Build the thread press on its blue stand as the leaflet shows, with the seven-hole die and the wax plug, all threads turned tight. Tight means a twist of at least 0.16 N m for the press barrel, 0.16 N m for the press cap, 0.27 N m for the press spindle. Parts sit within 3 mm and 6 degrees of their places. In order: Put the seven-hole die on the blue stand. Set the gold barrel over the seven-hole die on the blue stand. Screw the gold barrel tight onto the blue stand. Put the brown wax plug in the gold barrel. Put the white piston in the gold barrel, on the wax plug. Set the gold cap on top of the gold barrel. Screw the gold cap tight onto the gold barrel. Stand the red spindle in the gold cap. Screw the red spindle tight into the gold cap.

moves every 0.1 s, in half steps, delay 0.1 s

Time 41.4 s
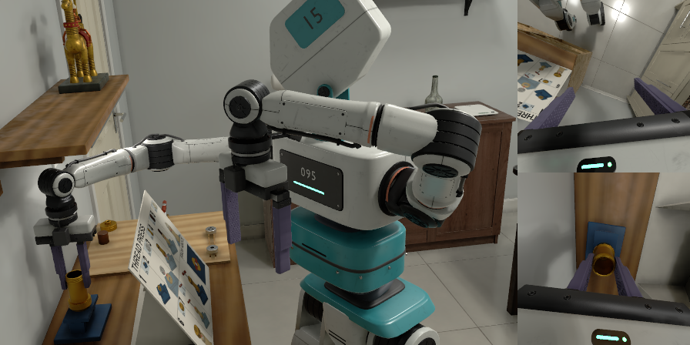C521 R379676533500600500600500495042e426613592 L493618456500600500561500421128e564564435

R504500503500616500500
R504500503500616500500
R504500503500614500500e499498503
R505500502500614500500
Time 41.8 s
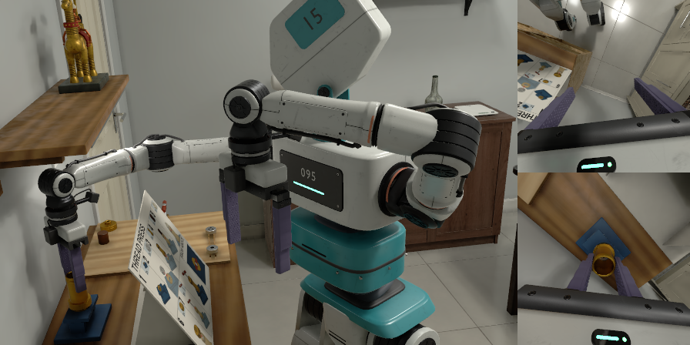C521 R379676533500600500561500420042e426613592 L493618456500600500561500421128e564564435

R505500502500616500500
R505500502499616498500e499498503 Le501500502
R504500500499616498500
R504500500500616500500
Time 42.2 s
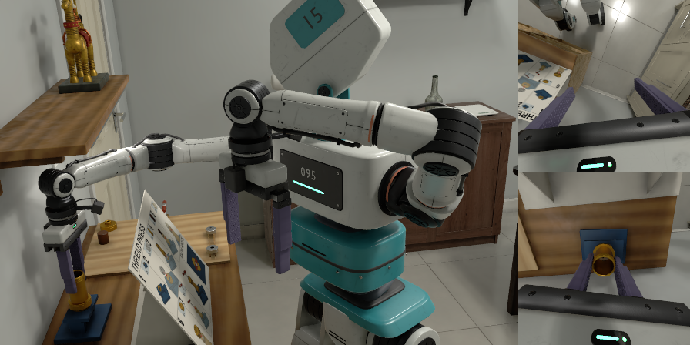C521 R379676533499600500479500402042e426613592 L493618456500600500561500421128e564564435

R504500500500616500500
R504500500500614500500e500500504
R504500500498614501500
R504500500498616501500
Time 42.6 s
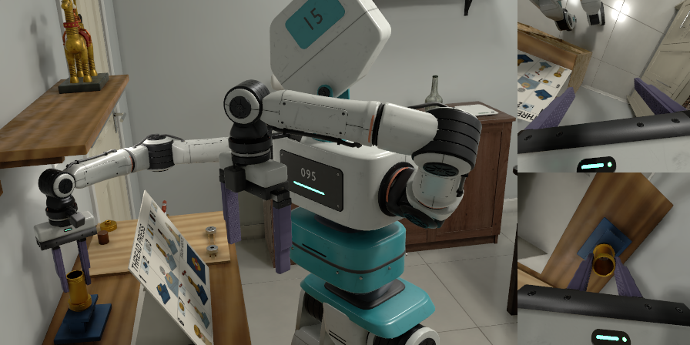C521 R379676533500600500412500453042e426613592 L493618456500600500561500421128e564564435

R503500498498606501500e497496504
R503500498500562500500
R503500498500522500500
hold
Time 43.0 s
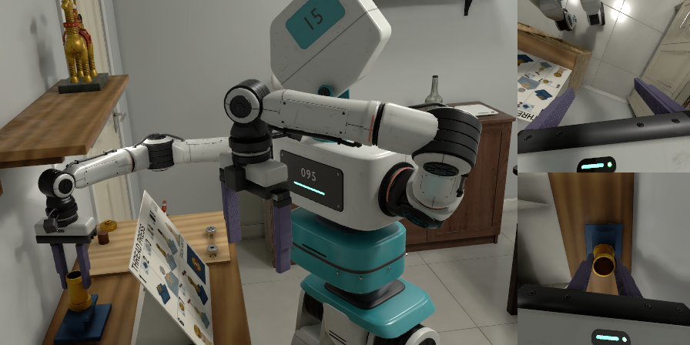C521 R379676533500600500401500511042e426613592 L493617456500600500561500421128e564564435

hold
R502500499498500501510
R502500499498500501509
R503500498500500500500
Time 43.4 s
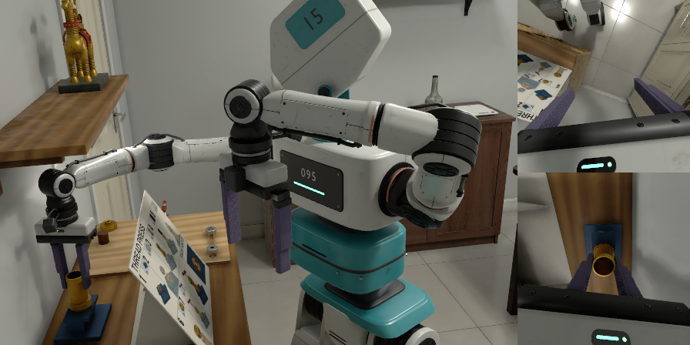C521 R379676533500600500401500512042e426613592 L493618456500600500561500421128e564564435

hold
R500500500
hold
R498500501500488500500
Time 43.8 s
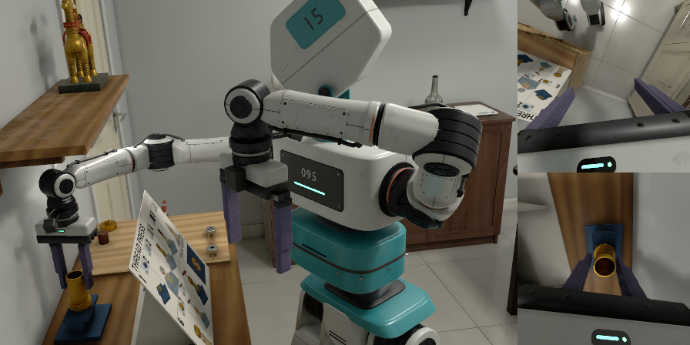C521 R380676533500600500401500512051e426613592 L493618456500600500561500421128e564564435

R500500500500448500500
R502500499500406500500
R500500500500388500500
R500500500500386500500
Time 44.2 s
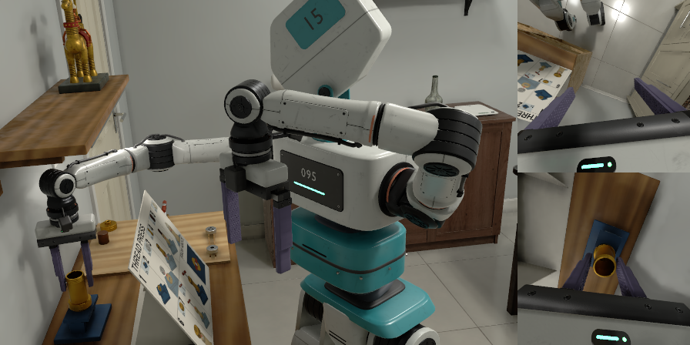C521 R380676533500600500407500464051e426613592 L493618456500600500561500421128e564564435

R500500500500386500500e500494500 Le500500500
R500500500500386500500
R500500500500386500500
R500500500500386500500
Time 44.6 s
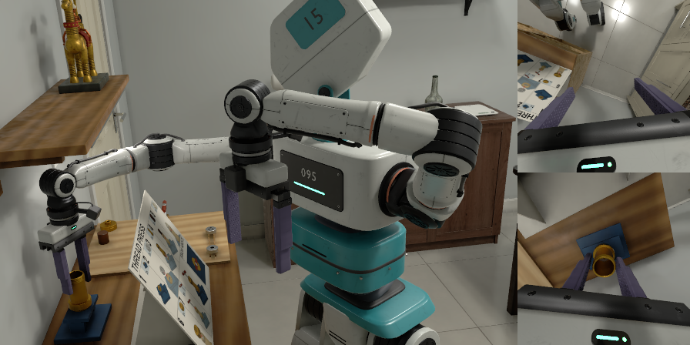C521 R380676533500600500467500405051e426613592 L493618456500600500561500421128e564564435

R500500500500386500500e499498498
R500500500502386499500
R500500500500386500500
R500502500500386500500e499498503
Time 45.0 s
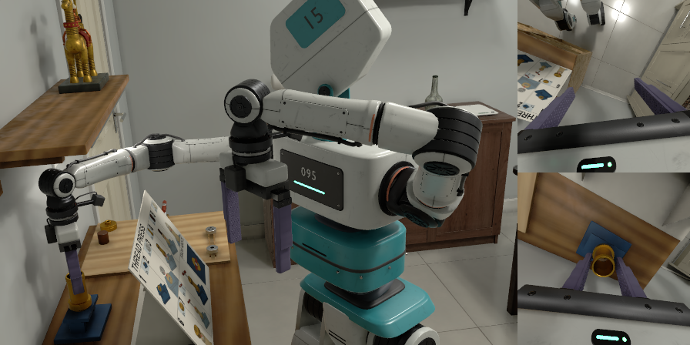C521 R380676533500600500551500414051e426613592 L493617456500600500561500421128e564563435

R500502500501386502500
R500498500501386502500
R500498500500386500500
R500500500500386500500e500494500 Le502500499
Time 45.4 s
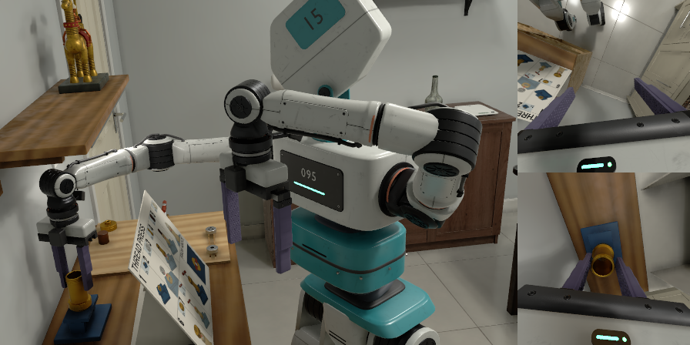C521 R380676533500600500599500483051e426613592 L493618456500600500561500421128e564564435

R500502500500386500500
R500500500500396500500
R500500500500438500500
hold
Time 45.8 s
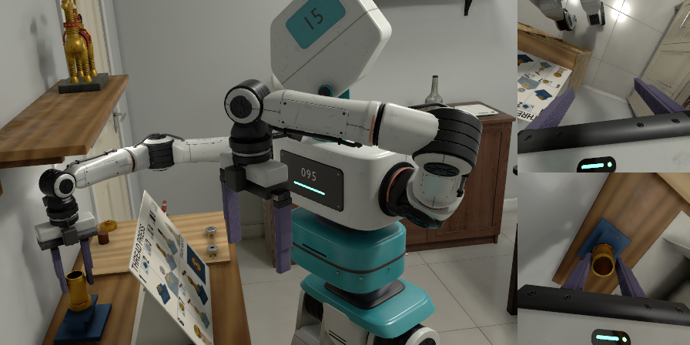C521 R380677533500600500582500558051e426613592 L493618456500600500561500421128e564564435

R500500500500498500500
hold
hold
R500500500500500500460
R500500500500500500460
R500500500500500500460
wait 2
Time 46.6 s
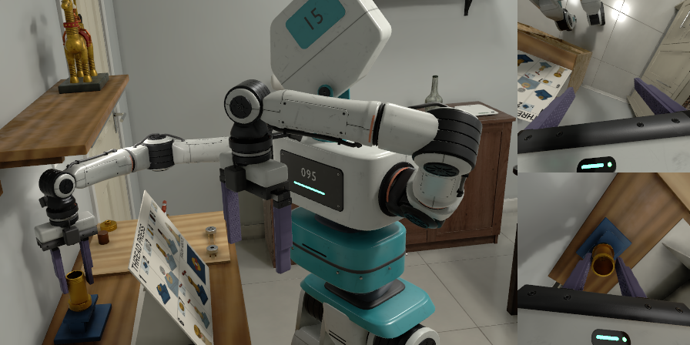C521 R380677533500600500580500561051e426613592 L493618456500600500561500421128e564564435

R501500502500500500490
R501500502500512500490
R501500502500554500490
R501500502500594500500e498498501
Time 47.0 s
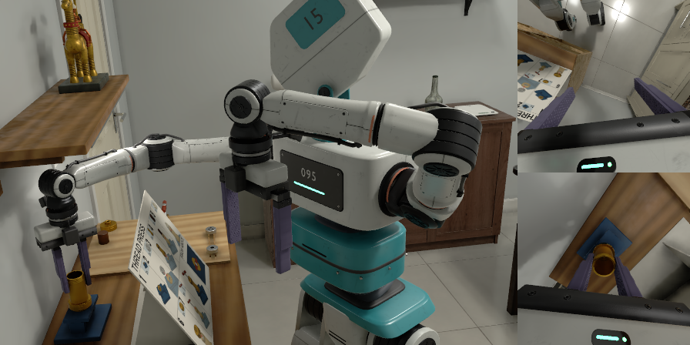C521 R379677533500600500582500558042e426613592 L493618456500600500561500421128e564564435

R501500502500612500500
R501500502500616500500
R504500503500616500500e498498501
R504500503500614500500 Le498504497
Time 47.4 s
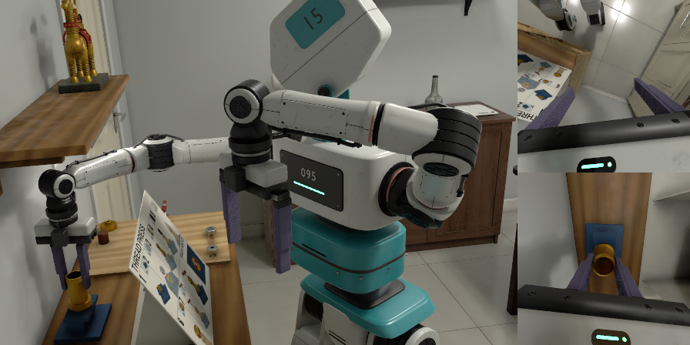C521 R379677533500600500599500484042e426613592 L493618456500600500561500421128e564564435

R504500503500614500500
R504500503500616500500
R504500503500616500500e499498503
R505500502500616500500
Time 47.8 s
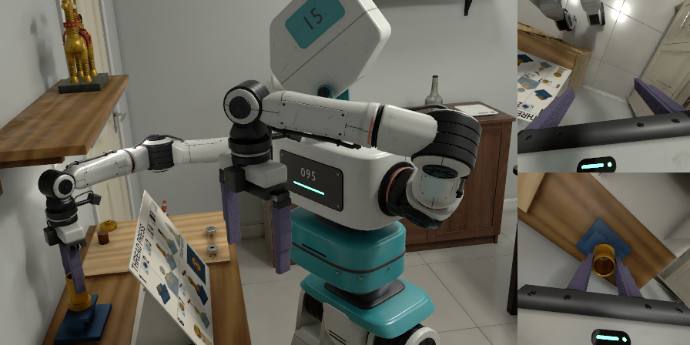C521 R379677533500600500552500415042e426613592 L493618456500600500561500421128e564564435

R504500500500616500500
R504500500500614500500e499498503
R504500500500614500500
R504500500500616500500
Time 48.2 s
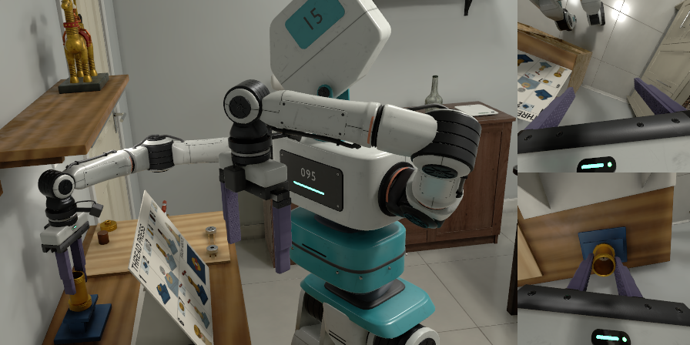C521 R379677533500600500469500405042e426613592 L493618456500600500561500421128e564564435

R504500500500616500500
R504500500500614500500e499496503
R503500498500614500500
R503500498500604500500
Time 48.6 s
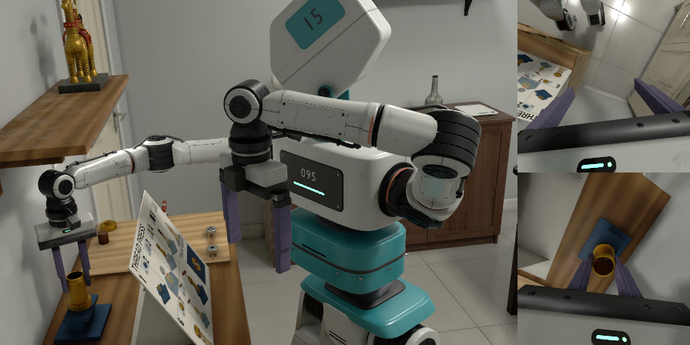C521 R379677533500600500407500462042e426613592 L493617456500600500561500421128e564564435

R503500498500564500500
hold
hold
R502500499500500500510
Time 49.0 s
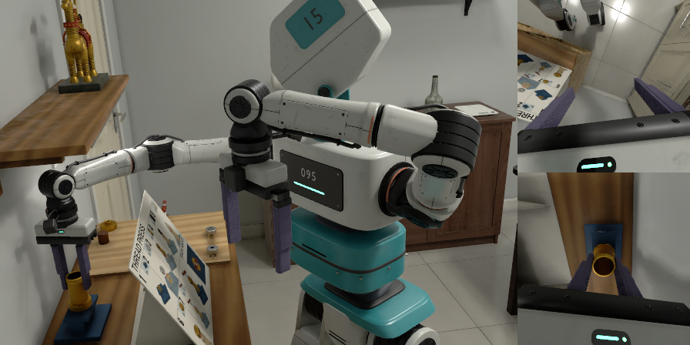C521 R379677533500600500401500511042e426614592 L493618456500600500561500421128e564564435

R503500498500500500509
hold
hold
R498500501
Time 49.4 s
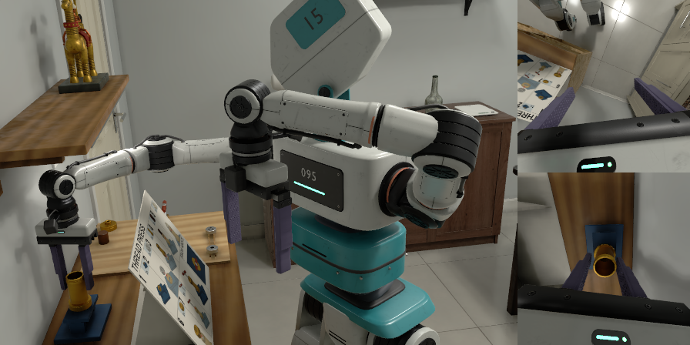C521 R380677533500600500401500511052e426614592 L493618456500600500561500421128e564564435

R498500501500470500500
R498500501500424500500
R500500500500396500500e499494503
R500500500500388500500
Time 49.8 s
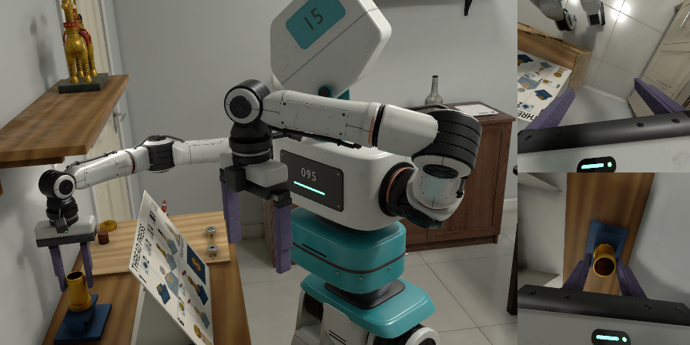C521 R380677533500600500403500474051e426614592 L493618456500600500561500421128e564564435

R500498500500386500500
R500500500500386500500
R500500500500386500500
R500500500500386500500e498494501
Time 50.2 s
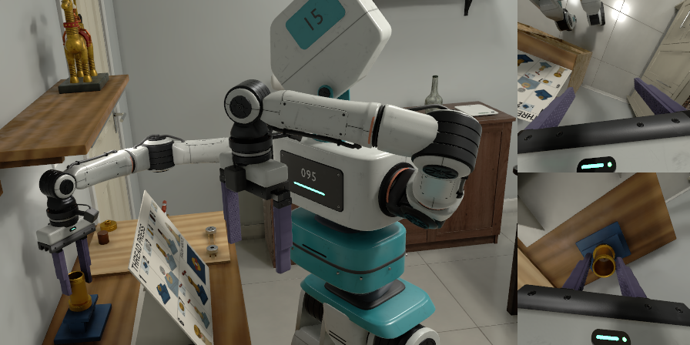C521 R380677533500600500457500410051e426613592 L493618456500600500561500421128e564564435

R500500500500386500500
R500500500500386500500
R500500500500386500500
R500500500500386500500e497496499
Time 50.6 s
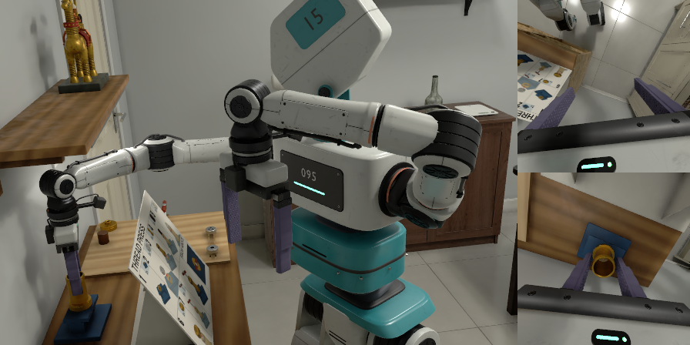C521 R380677533500600500541500409051e426613592 L493618456500600500561500421128e564564435

R500500500501386502500
R500500500501386502500
R500500500502386499500
R500500500502386499500e499496498
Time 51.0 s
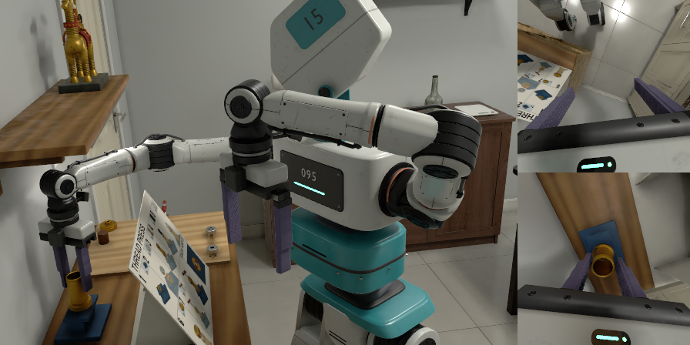C521 R380677533500600500596500472051e426613592 L493618456500600500561500421128e564564435

R500500500500386500500
R500500500500388500500
R500500500500416500500
R499500498500462500500
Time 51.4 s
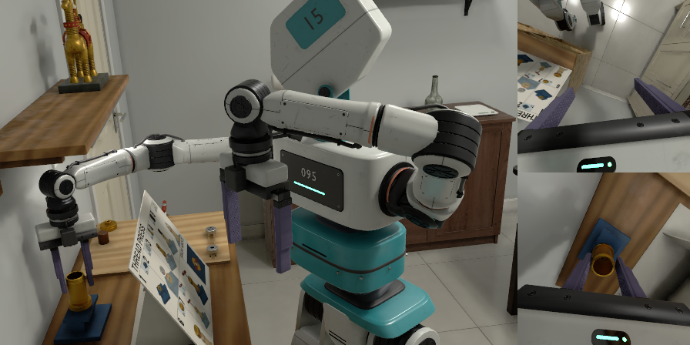C521 R380677533500600500585500552051e426613592 L493618456500600500561500421128e564564435

hold
hold
R500500500500500500460
R500500500500500500460
R500500500500500500460
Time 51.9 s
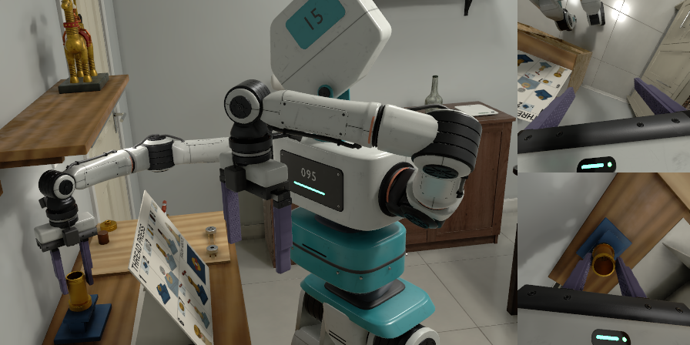C521 R380677533500600500580500560051e426613591 L493618456500600500561500421128e564564435

R501500502500500500460
R501500502500502500490
R501500502500530500490
R501500502500576500490e499496503
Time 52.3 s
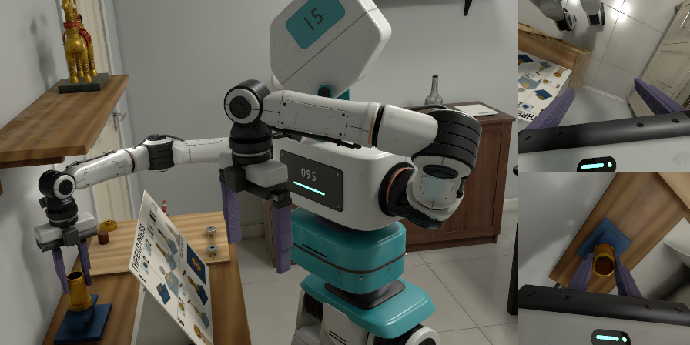C521 R379677533500600500582500557042e426613592 L493618456500600500561500421128e564564435

R501500502500606500500
R501500502500614500500
R501500502500616500500e499498503
R501500502500616500500
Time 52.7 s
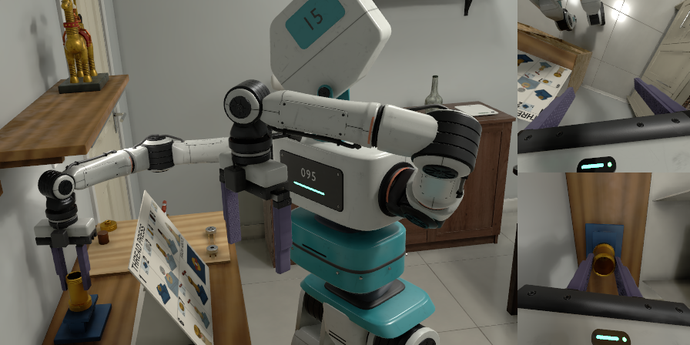C521 R379677533500600500599500484042e426613591 L493618456500600500561500421128e564564435

R504500503500616500500
R504500503500614500500
R504500503500614500500e499496507
R504500503500616500500
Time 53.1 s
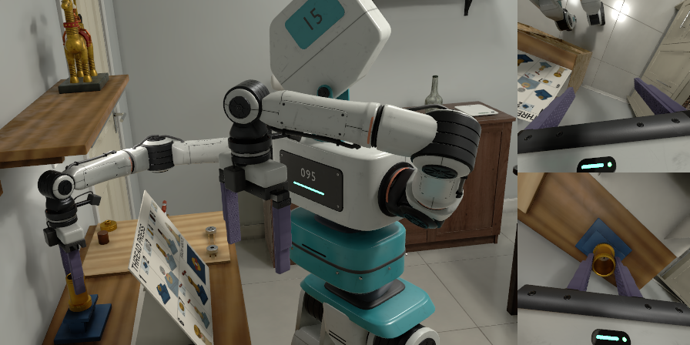C521 R379677533500600500552500415042e426613591 L493618456500600500561500421128e564564435

R504500500500616500500
R504500500500614500500
R504500500500614500500
R504500500500614500500e500498504
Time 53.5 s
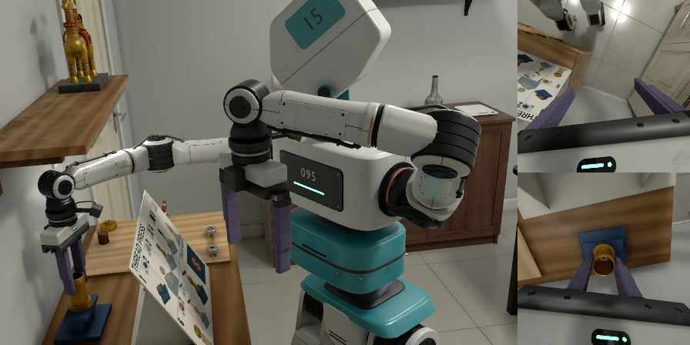C521 R379677533500600500468500405042e426614592 L493618456500600500561500421128e564564435

R504500500500616500500
R503500498500616500500
R503500498500614500500e499496503
R503500498500614500500
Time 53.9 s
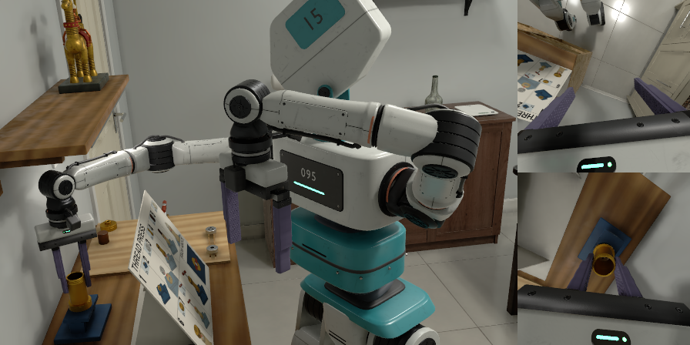C521 R379677533500600500407500463042e426614592 L493618456500600500561500421128e564564435

R503500498500584500500
R503500498500538500500
R502500499500510500500
hold
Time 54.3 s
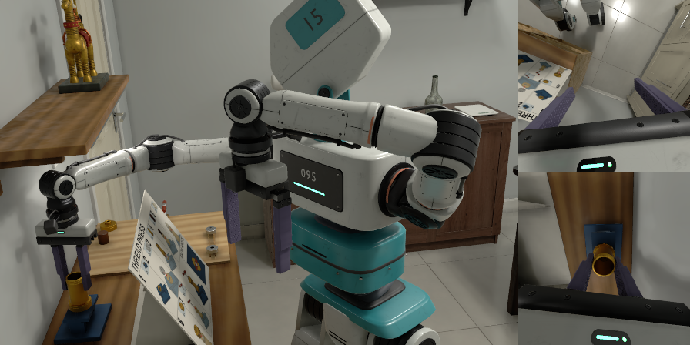C521 R379678533500600500401500511042e426613592 L493618456500600500561500421128e564565435

R501500497500500500510
R501500497500500500509
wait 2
R502500499
R501500502500470500500
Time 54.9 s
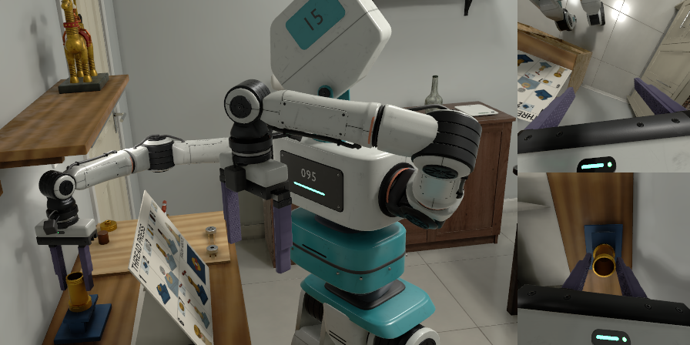C521 R379678533500600500401500511052e426614592 L493618456500600500561500421128e564565435

R501500502500424500500
R500500500500396500500
R500500500500388500500e500498500
R500500500500386500500
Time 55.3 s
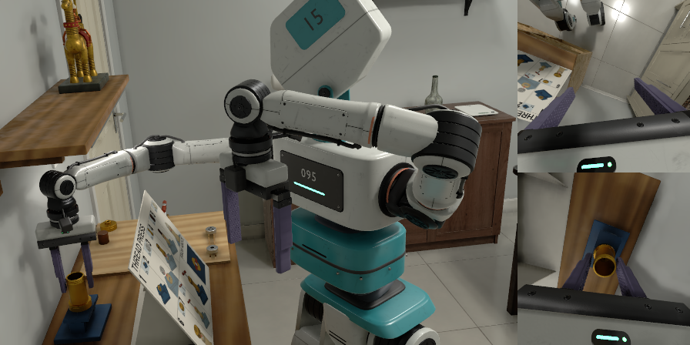C521 R380677533500600500407500464051e426614592 L493618456500600500561500421128e564565435

R498500501501386502500
R500502500501386502500e500496500 Le498500501
R500500500500386500500
R500498500500386500500
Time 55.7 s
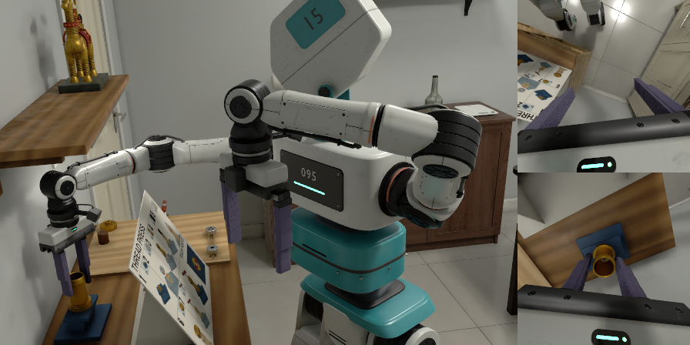C521 R380678533499600500467500406051e426613592 L493618456500600500561500421128e564564435

R500500500502386499500
R500500500502386499500e500496496
R500500500500386500500
R500500500500386500500
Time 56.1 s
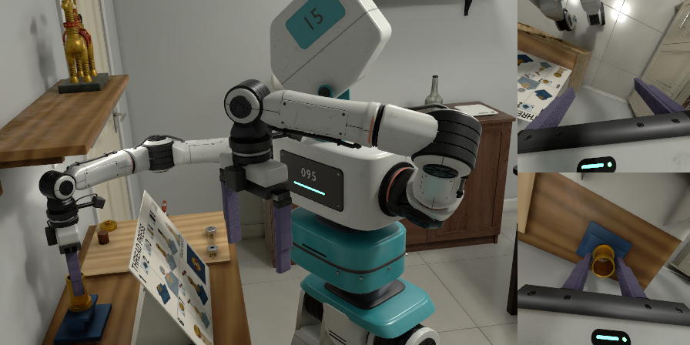C521 R380678533500600500551500414051e426613592 L493618456500600500561500421128e564564435

R500500500500386500500
R500500500500386500500e499494503
R501500502501386502500
R500500500501386502500
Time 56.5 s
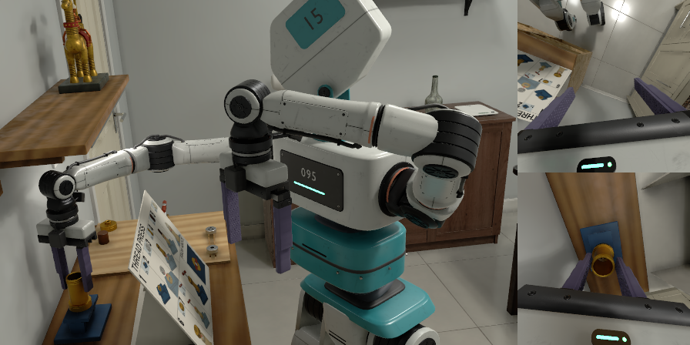C521 R380678533500600500599500483051e426613592 L493618456500600500561500421128e564564435

R500500500500386500500
R499500498500416500500
R498500501500462500500
R500500500
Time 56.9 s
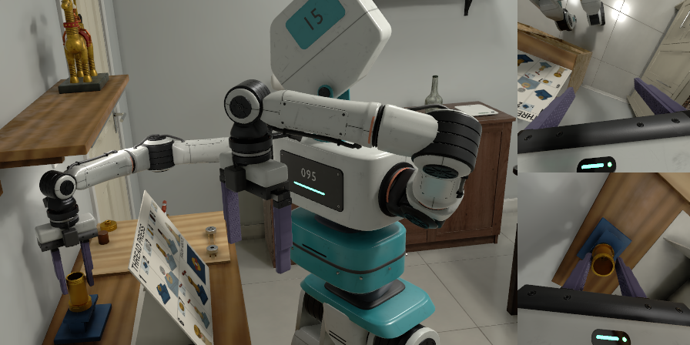C521 R380677533500600500582500557051e426613592 L493618456500600500561500421128e564564435

hold
R500500500500502500460
R500500500500500500460
R500500500500500500460
R501500502500500500460
